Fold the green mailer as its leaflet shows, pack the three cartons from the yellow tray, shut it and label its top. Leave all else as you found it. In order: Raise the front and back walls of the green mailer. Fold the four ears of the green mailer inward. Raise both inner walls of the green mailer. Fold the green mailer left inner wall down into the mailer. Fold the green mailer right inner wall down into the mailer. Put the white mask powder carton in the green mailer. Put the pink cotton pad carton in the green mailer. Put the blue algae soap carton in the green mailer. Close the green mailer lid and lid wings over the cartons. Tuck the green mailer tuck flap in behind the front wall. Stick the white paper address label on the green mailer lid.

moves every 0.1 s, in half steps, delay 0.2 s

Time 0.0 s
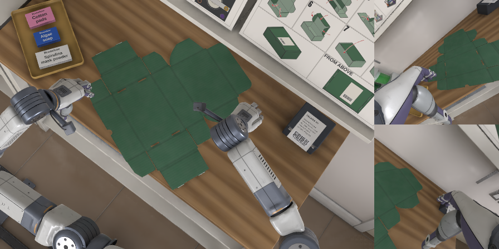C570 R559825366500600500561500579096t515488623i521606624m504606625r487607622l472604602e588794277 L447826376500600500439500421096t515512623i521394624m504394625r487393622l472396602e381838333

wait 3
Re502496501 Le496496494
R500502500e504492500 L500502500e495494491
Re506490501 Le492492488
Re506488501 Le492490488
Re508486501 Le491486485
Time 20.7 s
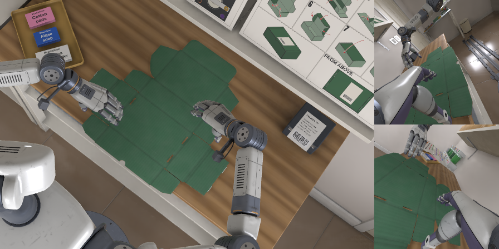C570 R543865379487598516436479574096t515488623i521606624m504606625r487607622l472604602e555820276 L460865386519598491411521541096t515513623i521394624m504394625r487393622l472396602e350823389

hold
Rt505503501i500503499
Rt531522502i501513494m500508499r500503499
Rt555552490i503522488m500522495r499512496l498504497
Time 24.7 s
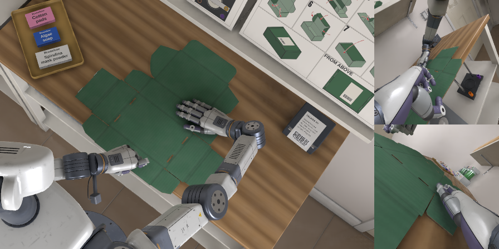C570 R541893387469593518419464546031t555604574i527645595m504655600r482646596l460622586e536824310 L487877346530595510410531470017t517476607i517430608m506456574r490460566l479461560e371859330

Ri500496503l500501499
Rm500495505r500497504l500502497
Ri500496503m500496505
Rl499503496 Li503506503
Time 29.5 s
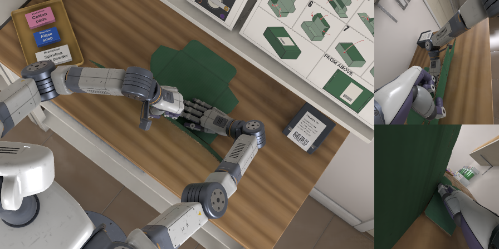C570 R541893387468593518419463546029t553605574i527643597m505654602r482645597l460623586e536823311 L509838374489599499401489492005t518477607i521458563m506456574r490460566l479461559e421826395

Rt507497501r500499501 L452552445500492480500
Rt507497500 L461556451502492481500
Rt507497500 L465558456502494481500
Rt507497500i499498503 L469554462501496483500
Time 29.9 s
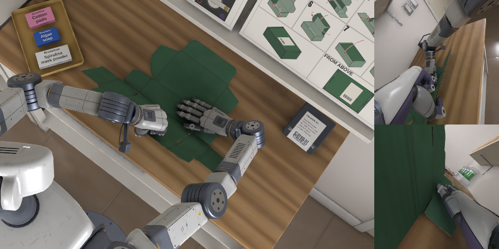C570 R540893387468593518419463546029t555604575i527643597m505653602r482645597l460623586e536823311 L499848362503600501401503486005t517477606i521458563m506456574r490460566l479461559e406837390

L472552465501498487500
Rt504498500i499498502 L475542469501504492500
R505508498 L477530468502512496500
R503486499t501499500m498493507 L480508467498524504500
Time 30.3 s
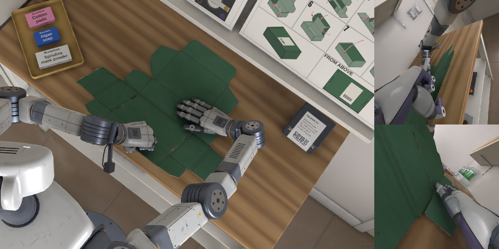C570 R540893387468593518419463546031t559603574i526643597m504653602r482645597l460623586e536823311 L494859355513599502402513485004t517477606i521458563m506456574r490460566l479461559e394844383

R503456499t499500500 L483490470498528510500
R503420497t496502500i500501500e550496433 L495468487499508513500
R508398493501504498500t496502500i501502499m501503497e556486435 L506452505499484513500
R535410467502512495500i501501499m502506494e556484415 L515448520500470511500
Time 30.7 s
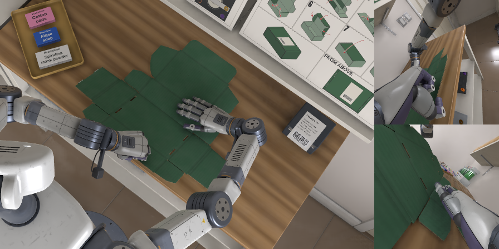C570 R541884387470594517418466547027t559602574i526642598m503647608r482645598l460623586e542824302 L490857349508600500400508498004t517477606i521458563m506456574r490460566l479461559e394843385

R567434445504522491500e552488394 L518460532498468510500
R585452433505528489500m501503497e546486389 L526480549499470506500
R589458435507530490500i500499500e535484397 L531498562502472501500
R588468446506532492500e524484417 L529514568503472497500
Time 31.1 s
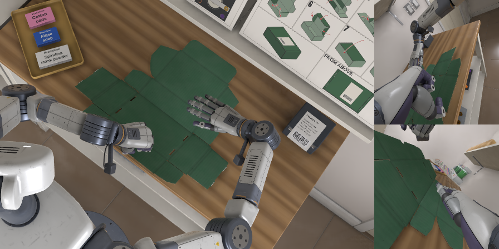C570 R553869378479595523423469556028t556604574i526641600m504653603r482645598l460623586e553821282 L494849356502600500403502477004t517477606i521458563m506456574r490460566l479461559e405841386

R587482458507532494500i500503496e514488434 L522528563503472493500
R583502472507532494500 L513542554504470491500
R577524484510532493500 L505552542505468489500
R564550500512528492500 L501556531507468490500e469520477
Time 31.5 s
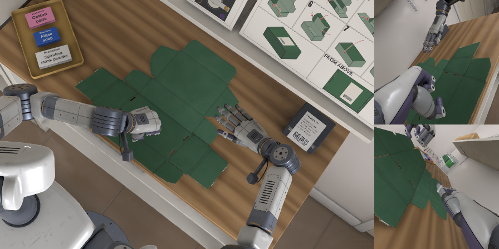C570 R571865368490595531437470571028t556604574i526640601m505653602r482645598l460623586e557819267 L499854369506600503410506457004t517477606i521458563m506456574r490460566l479461559e403842385

R552572512516526490500 L497560525507470490500e469520475
R537594525520522485500 L494562513505480494500
R524604530521516483500 L492560499
R510572522514508489500 L492558490
